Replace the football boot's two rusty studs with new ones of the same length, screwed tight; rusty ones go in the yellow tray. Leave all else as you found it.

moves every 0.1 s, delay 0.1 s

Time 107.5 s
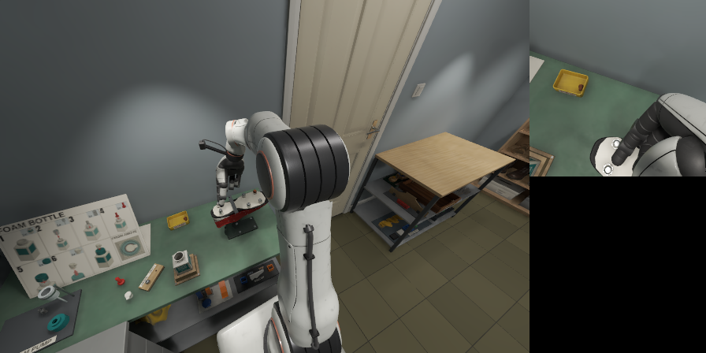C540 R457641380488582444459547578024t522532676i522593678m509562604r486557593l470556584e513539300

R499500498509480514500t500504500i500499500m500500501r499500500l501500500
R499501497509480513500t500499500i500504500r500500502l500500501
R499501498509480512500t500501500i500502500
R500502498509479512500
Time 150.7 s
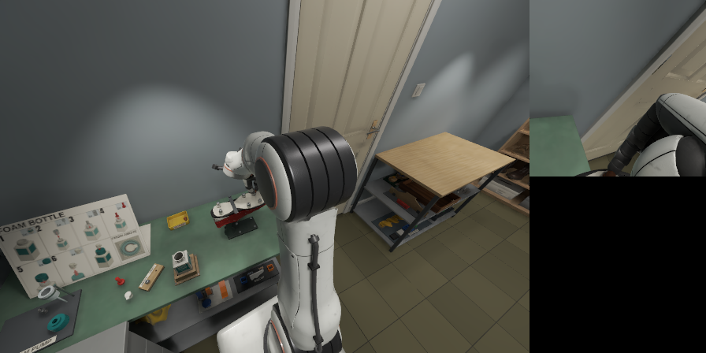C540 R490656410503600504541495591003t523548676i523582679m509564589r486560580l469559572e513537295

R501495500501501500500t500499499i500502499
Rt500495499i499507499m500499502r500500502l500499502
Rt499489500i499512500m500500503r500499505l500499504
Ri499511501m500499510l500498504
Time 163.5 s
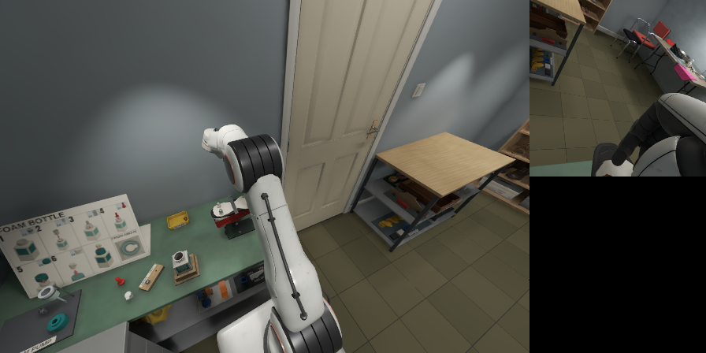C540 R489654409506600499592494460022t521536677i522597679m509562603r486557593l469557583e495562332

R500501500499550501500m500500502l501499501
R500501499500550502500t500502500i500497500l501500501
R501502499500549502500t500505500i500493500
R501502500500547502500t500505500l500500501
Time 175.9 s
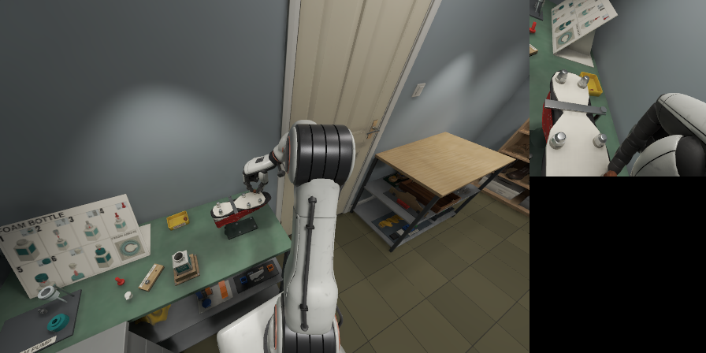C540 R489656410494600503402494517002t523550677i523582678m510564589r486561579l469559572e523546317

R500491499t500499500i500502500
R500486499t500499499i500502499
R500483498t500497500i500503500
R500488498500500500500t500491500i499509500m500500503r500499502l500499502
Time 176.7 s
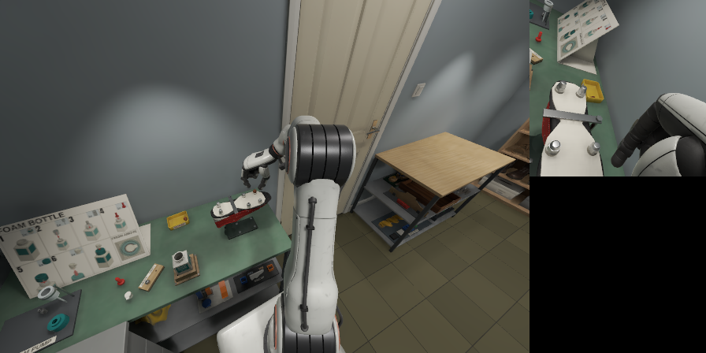C540 R489650410494600501402494517020t521538676i522595678m509563597r486558586l469557578e523545315

Rt500497501i499504501l500500501
Rt500485503i499517503m500500501
Rt500468503i499532503m500500503r500500502l501500501
Rt500458499i500537499m500500503r500500503l501500502
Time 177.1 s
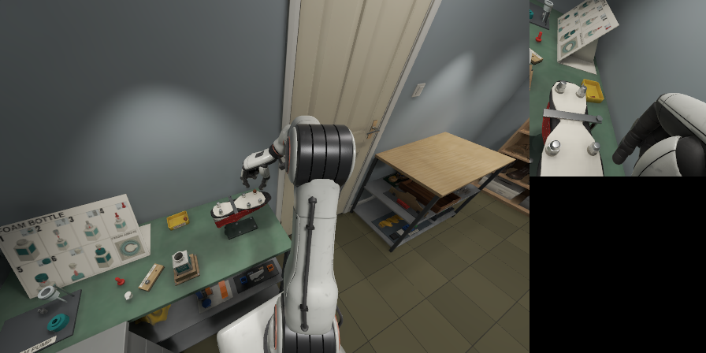C540 R489650410494600501402494517037t521527679i521609680m509562601r486558589l469556580e523545315

Rt500464496i501533495m500500503l500500502
Rm500500503r500500503l500500502
Rr500499502
Rl501499501
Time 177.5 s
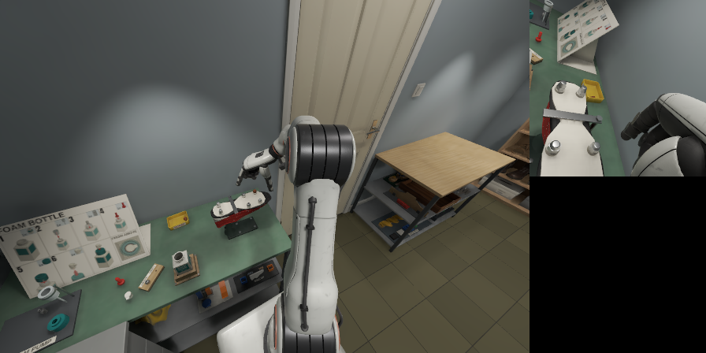C540 R489650410494600501402494517098t521486676i521648676m509562605r486558593l469556583e523545315

Rt500503501i500499500l501499501
R501499499500507500500t500509501i500494502
R501499499500519500500t500514501i500490501
R501499499500528500500t500512500i500490500
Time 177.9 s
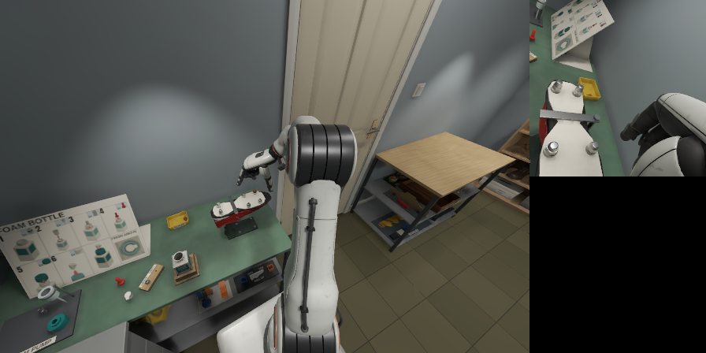C540 R489650410494600501405494530085t521495677i521640679m509562605r486557594l470555584e523543312

R501499499501533499500t500510500i500490500
R501499499500533498500t500511500i500489500
R500499498498528498500t500512500i500488500
R500499499495521497500t500511500i500490500
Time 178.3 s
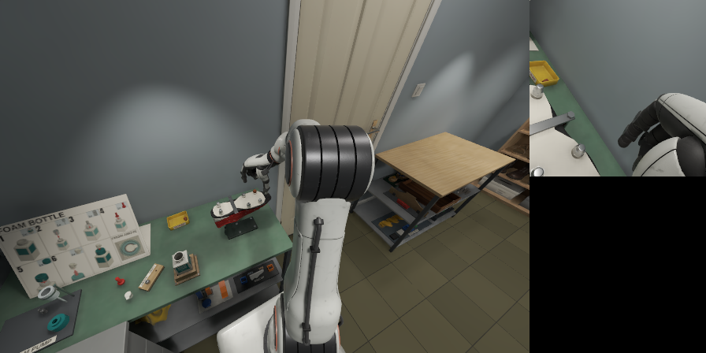C540 R490650411496600501428497569063t521509677i522625678m509562605r486557594l470555584e521538300

R500500500493516497500t500510500i500489500
R500499500492514496500t501509497i500489495
R500499500493514495500t501508492i500489489
R500499499495515495500t500509485i501489481
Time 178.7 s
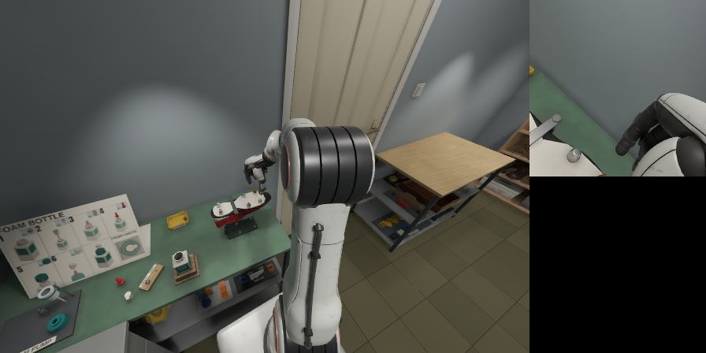C540 R490650410500599490446509583042t522523673i522609672m509562605r486557594l470555584e520538299

R500499499497516496500t500506487i502489484
R501499499499516496500t500503492i502490491
R500499499500515496500t502507492i502490498
R500499499501514496500t502512494i501494500
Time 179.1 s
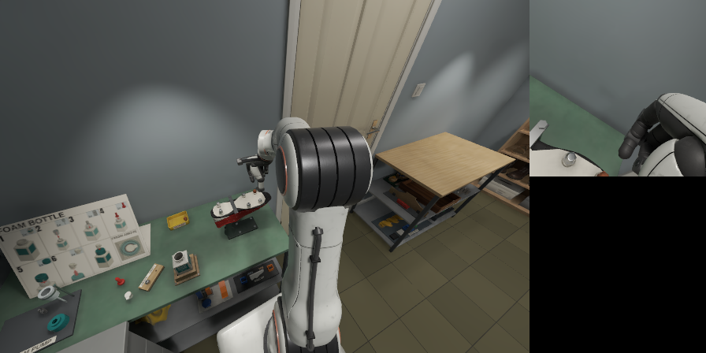C540 R490650410502599486467514594027t523531659i524595657m509562605r486557594l470555584e518538297

R500499499501514497500i500496500
R501500498501515497500t501506499
R500500498501515497500t499493502i500498499
R500499499502515497500t500499498i501494497m500500497r500500498l500500498
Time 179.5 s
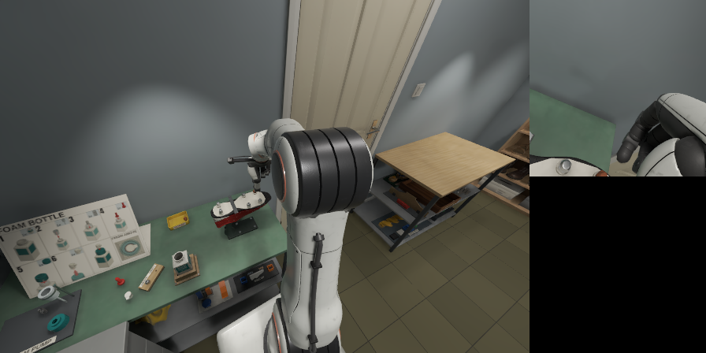C540 R490650410503599487489514598017t524539656i524591657m509562605r486557594l470555584e517537295

R500499499502515496500t500503499i500499500m499500500r499500500l500500501
R501499498502516496500t501507497i501497499m500500499r500500499l500500499
R501500498503516497500t501504500i500503501m500500502r500500501l500500501
R501500498505516498500
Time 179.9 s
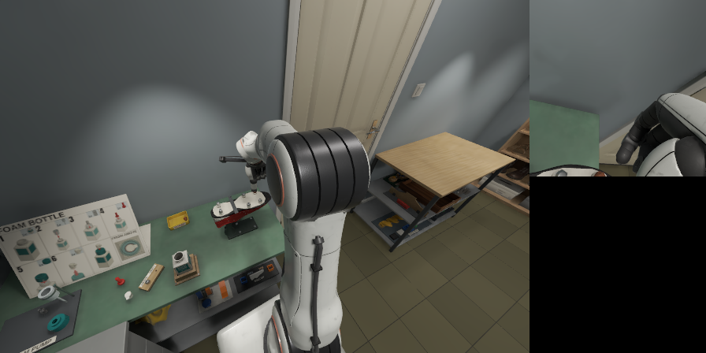C540 R491650410504599489513510599012t524542654i525589656m509562604r486557593l469555584e516537294

R500500498507515499500t500500501i499502501
R500499498509514500500
R500499498510514501500
R501500498508518501500
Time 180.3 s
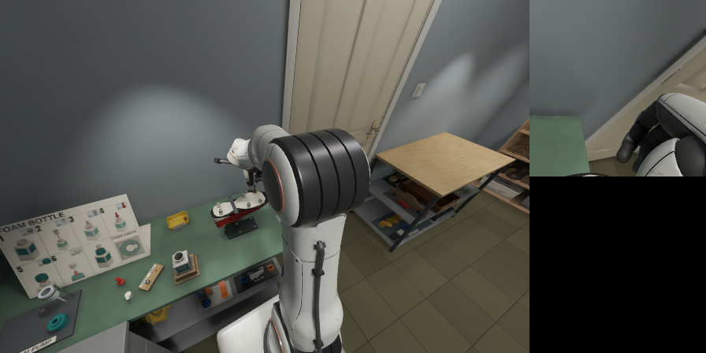C540 R490649410503600501535498594013t524542655i525591657m509562605r486557594l469555584e515536292

R500500498504526500500
R500500499501528499500
R500500499500524499500
R500500498500515500500
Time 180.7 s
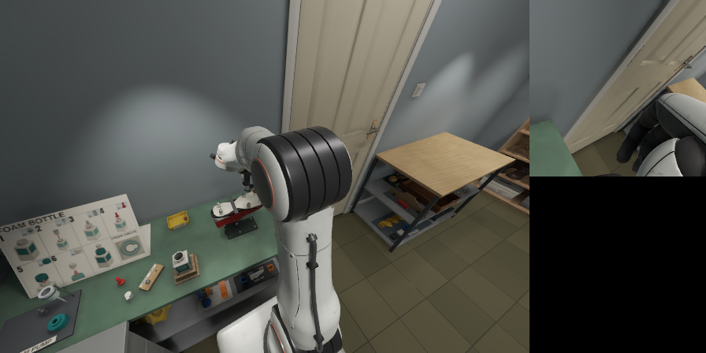C540 R491649410504600504566494575013t524542655i524591657m509562605r486557594l469555584e511538297

R500500498499507500500
hold
hold
R501500499
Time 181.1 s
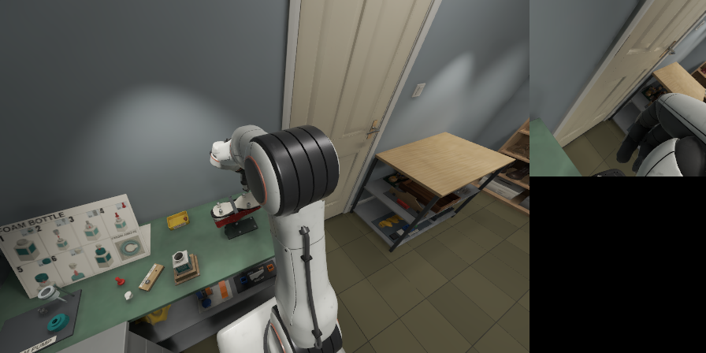C540 R490650409504600503570495571013t524542655i524591657m509562605r486557594l469555584e509539299

R501504499
R502510499
R502514499
R501515499
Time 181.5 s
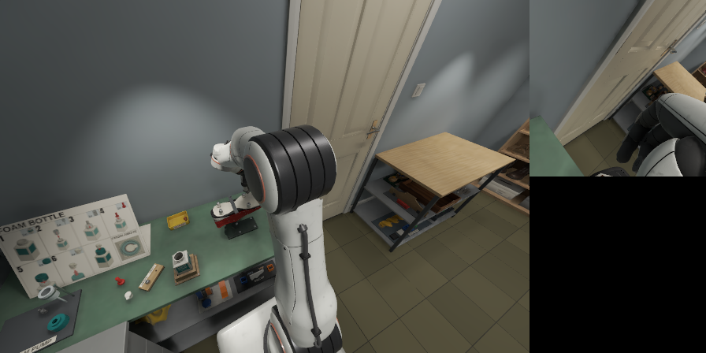C540 R491654409504600503570495571013t524542655i524591657m509562605r486557594l469555584e509539300

R501513499
R501511499
R501508500
R500505499
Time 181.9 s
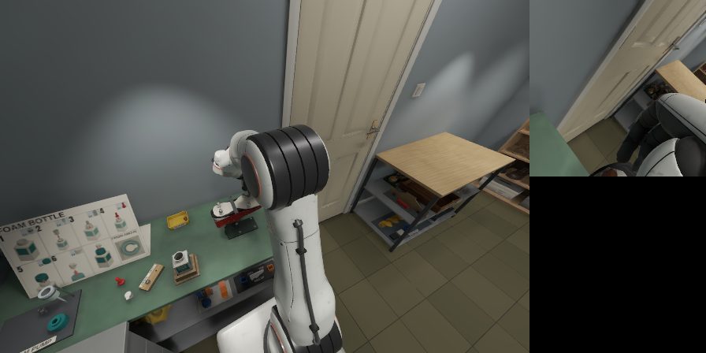C540 R491659409504600503570495571013t524542655i524591657m509562605r486557594l469555584e507540303

R501502499
hold
hold
Rt500503500i500497500
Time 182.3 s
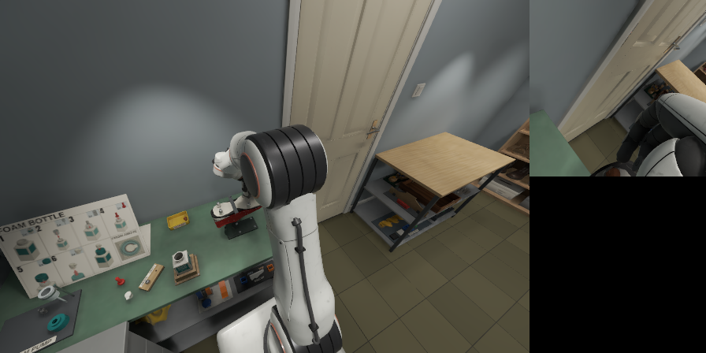C540 R491660409504600503570495571013t524542655i524591657m509562605r486557594l469555584e507540303

R500499499t500505500i501495500
Rt500505500i501495500
Ri501495500
Rt500502500i500495500
Rt500497500i500495500
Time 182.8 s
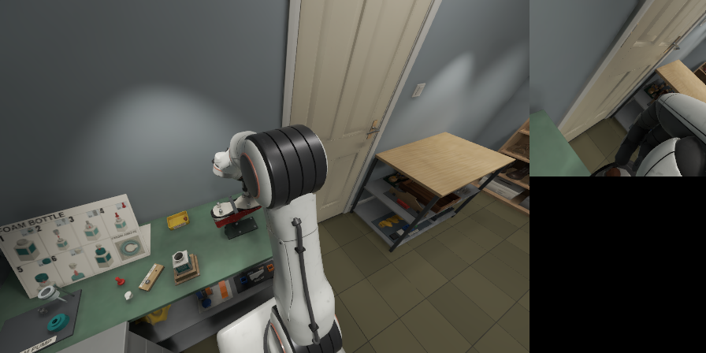C540 R491659409504600503570495571005t525547655i526585657m509562605r486557594l469555584e507540303

Ri500495500
Ri501494500
Ri501494500
Rt500502500i500499499
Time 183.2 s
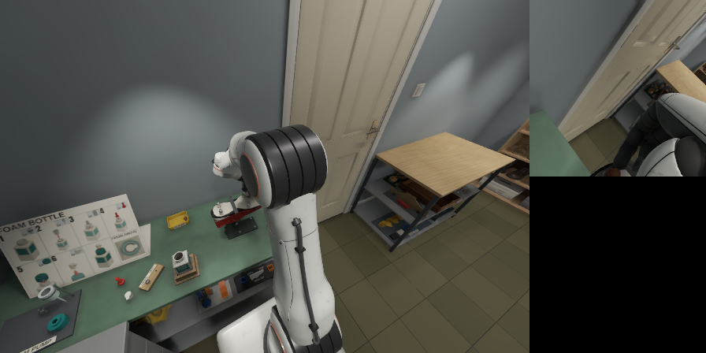C540 R491659409504600503570495571005t524544655i526579658m509562605r486557594l469555584e507540303

Rt500505499i500498498m500500499r500500499l501500499
Rt500506498i500497497m500500496r500500496l501501497
Rm500499495l501501496
Ri501496498m500500495r500500496l501501496
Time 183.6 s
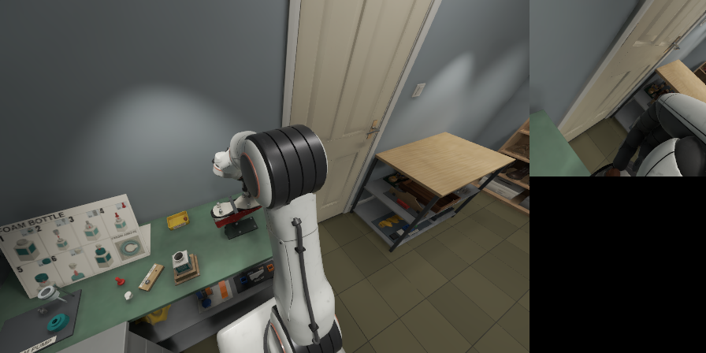C540 R491659409504600503570495571001t524548654i526579656m509562603r486557591l470556582e507540303

Rm500500496r500501497l500501497
Rm500501497r500501497
hold
hold
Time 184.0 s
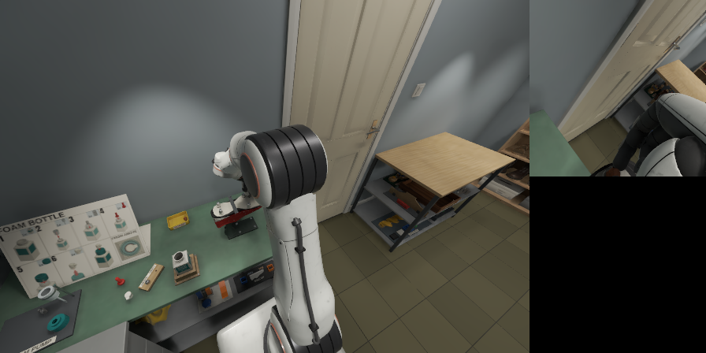C540 R491659409504600503570495571002t524548654i526579656m509562597r486558587l469557578e507540303

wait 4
R501499500500488500500
R501499500500477500500
R501499500498474500500
R501499500496475500500
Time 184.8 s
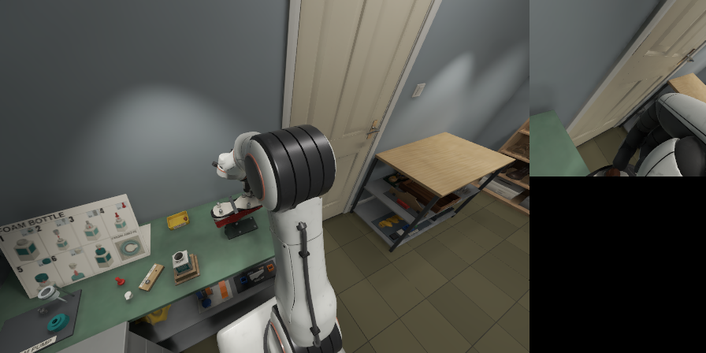C540 R491659410504600503554495584002t524548654i526578656m509562597r486558587l469557578e511539299

R500500500497473501500
R500500500498472502500
R500500499499477502500
R500500499499482501500
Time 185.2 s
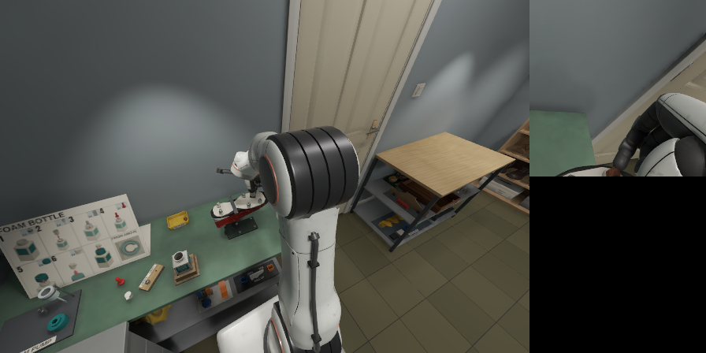C540 R491659410503600500517500599001t524548654i526579656m509562597r486558587l469557578e515537295

R500500499500485501500
R500500499500487501500r500501499
R500500498500489501500t501503500
R500500498500491501500
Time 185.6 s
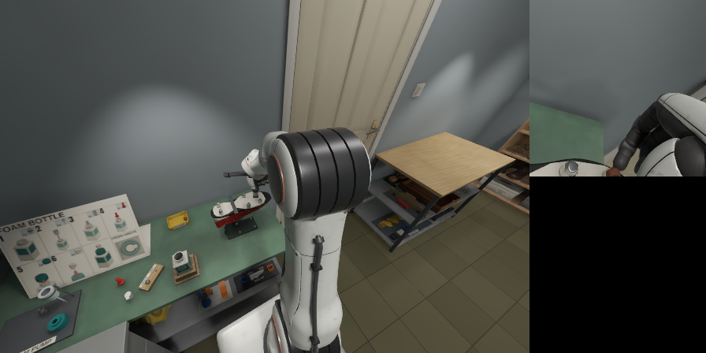C540 R491659410502600500496501600001t524548654i526579656m509562597r486558586l469557578e517537295

R500500498499492501500
R500501499499492501500
R500501499500492501500
R500501498500492501500
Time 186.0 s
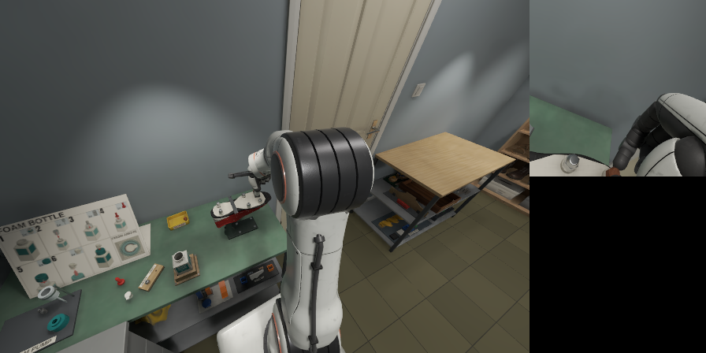C540 R491659411501600499483501599001t525549654i526579657m509562597r486559586l469557578e518537295

R500501498500492501500
R500501498500492501500
R500501498500491501500
R500501498500490501500
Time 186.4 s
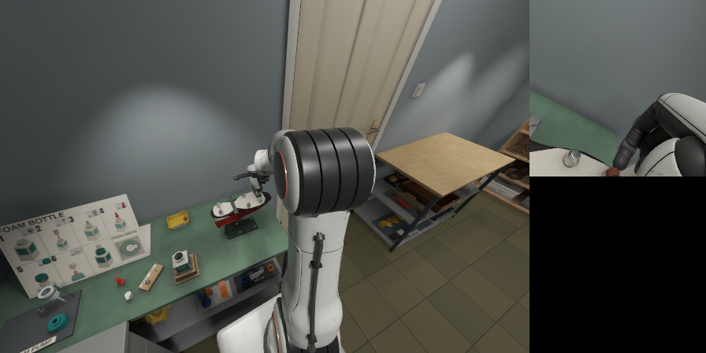C540 R491659411501600500472501596001t525549654i526579657m509562597r486559586l469557578e518537296

R500501498499490501500
R499501498499489501500
R499501498500487502500
R499501498500485502500
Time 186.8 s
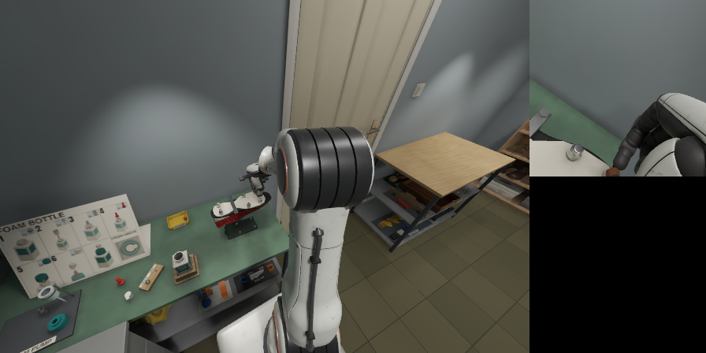C540 R490659411500600499457501590001t525549654i526579657m509562597r486559586l469557578e519538298

R499501498500482502500
R499500499501480502500
R499500498502479503500
R499500498503478503500
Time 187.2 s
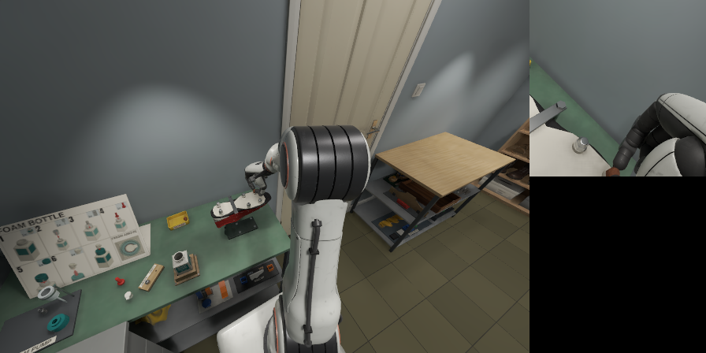C540 R490659411499600500434499575001t525549654i526579657m509562597r486559586l469557578e521539303

R499501498503474502500
R499501498502469502500
R499501498500465501500t501503498i501494497m500500498r499500498l501500499
R499501498499462501500t501504498i501493497m500500497r499501498l500500498
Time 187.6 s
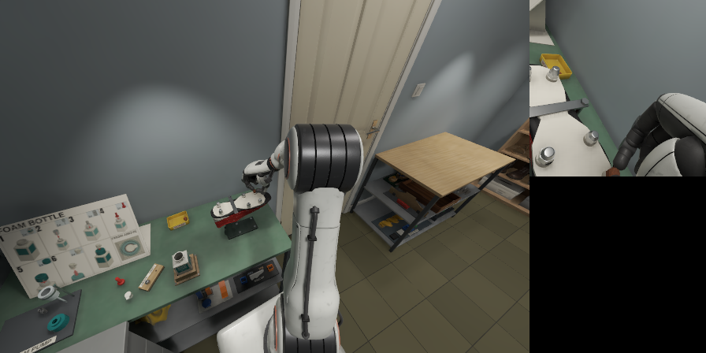C540 R489659411496600503409495542001t524549654i526579657m509562597r486559586l469557578e523544313

R499500498499461501500m500500496r499501497l500501497
R499500498498461501500t501506498i501493497m500501497r500501497
R499500498498461500500i501492496m500501497r500501497l501501498
R500501497498462500500t501508497i502491496m500501497r500501497l501501498
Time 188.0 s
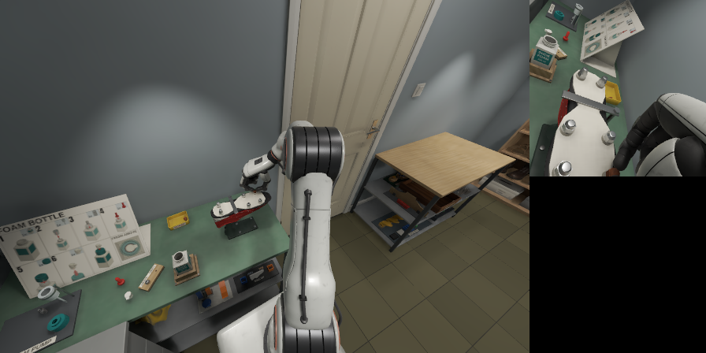C540 R488659411495600501401495486001t524549655i526579657m509563593r486559583l469558575e522554329

R500500497499466500500
R500500498498473500500
R501500498498484500500m500500499r500501499l500500499
R501499498
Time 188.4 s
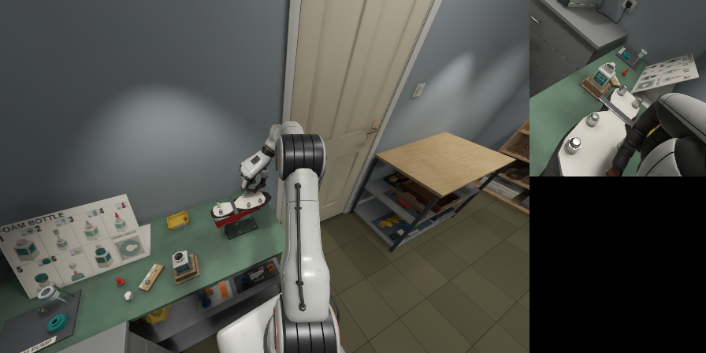C540 R488659410495600498417495444001t524549655i527579657m509564590r486560580l469559573e520562338

R501497498
R501495498
R501493498
R501491499
